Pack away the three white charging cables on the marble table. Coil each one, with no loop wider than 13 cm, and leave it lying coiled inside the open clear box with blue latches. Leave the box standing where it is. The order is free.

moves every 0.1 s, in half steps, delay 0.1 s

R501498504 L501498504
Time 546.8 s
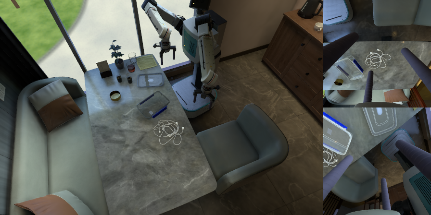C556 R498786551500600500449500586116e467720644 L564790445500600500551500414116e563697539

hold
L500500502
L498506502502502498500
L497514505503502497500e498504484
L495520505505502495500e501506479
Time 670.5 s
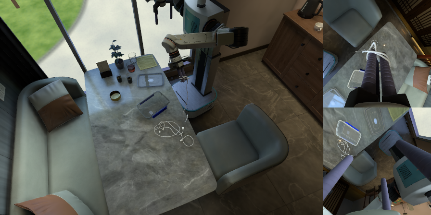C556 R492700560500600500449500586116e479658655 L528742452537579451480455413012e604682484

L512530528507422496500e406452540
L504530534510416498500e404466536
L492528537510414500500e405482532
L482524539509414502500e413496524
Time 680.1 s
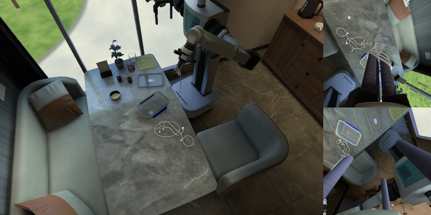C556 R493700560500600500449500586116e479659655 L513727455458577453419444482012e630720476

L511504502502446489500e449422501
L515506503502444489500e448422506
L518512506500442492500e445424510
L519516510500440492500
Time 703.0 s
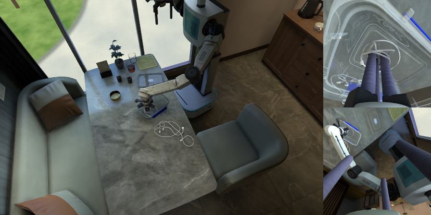C556 R493700560500600500449500586116e479658655 L455863474500600500497500600013e548767489

L502496502500420500500e481464498
L502496502500418500500e475452498
L503496503500418500500e473452500
L503494503500418500500
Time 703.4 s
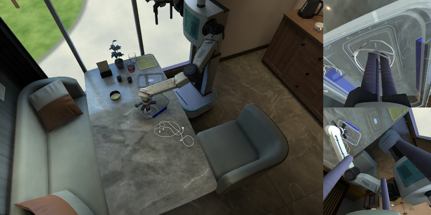C556 R493700560500600500449500586116e479658655 L455863474500600500441500581013e545759488

L504494501500420500500
L506496501500420500500
L504496501500420500507
L503498503502420500500
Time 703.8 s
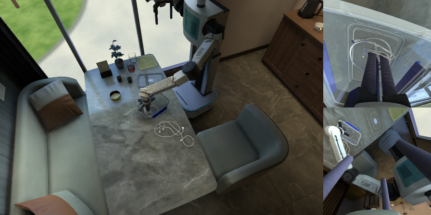C556 R493700560500600500449500586116e479658655 L456863474500600500405500531013e543753487

L503496503500420500520e491498506
L502496502500432500500
L505498503500450500500
L503496503500474500500
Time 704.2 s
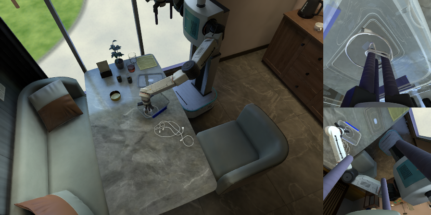C556 R492700560500600500449500586116e479658655 L456863474500600500403500477019e542751487

hold
hold
hold
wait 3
L502496502
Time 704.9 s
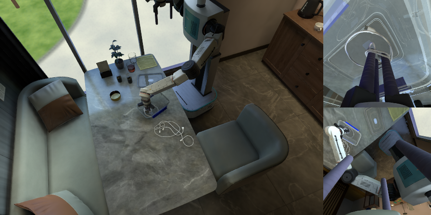C556 R493700560500600500449500586116e479658655 L456862474500600500405500470019e542750487

L502496500
hold
hold
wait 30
L500498502500522500508
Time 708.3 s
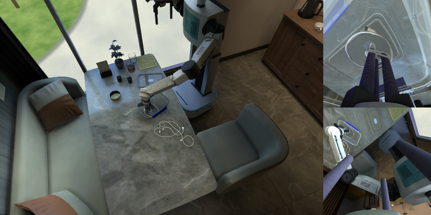C556 R493700560500600500449500586116e479658655 L456862474500600500405500470019e542750487

L500498502500548500500
L501498504498566500500e501518504
L500498502498574500500
L500500502500578500500
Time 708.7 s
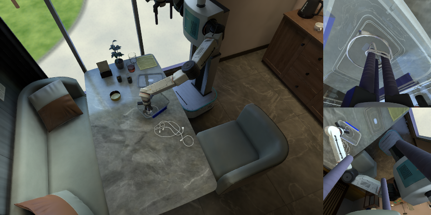C556 R492700560500600500449500586116e479658655 L456862474500600500400500501018e543752487

L498498502500580500500
L498498502500580500500e497518507
L498498502500580500500
L500498502500580500500
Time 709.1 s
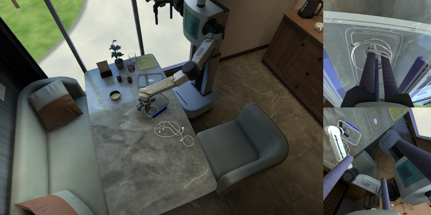C556 R493700560500600500449500586116e479658655 L456863474500600500419500558018e543754488

L498496502498582500500e499520506
L501498504498584500500e508542506
L501500504500582500500e515548511
L500498502500570500500
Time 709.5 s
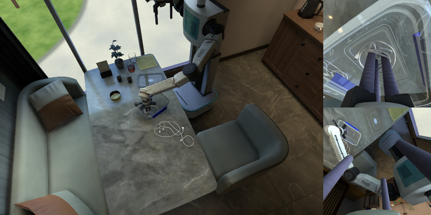C556 R492700560500600500449500586116e479658655 L455863474500600500469500595018e545759488

L500498502500552500493
L498496502500526500500
L500494502
L500492502500492500500
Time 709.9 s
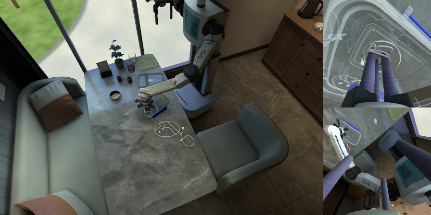C556 R493700560500600500449500586116e479658655 L455863474500600500508500600014e546762489

L502492502500482500500e499506504
L503490503498476500500
L503488503498474500500
L498482502500478502500
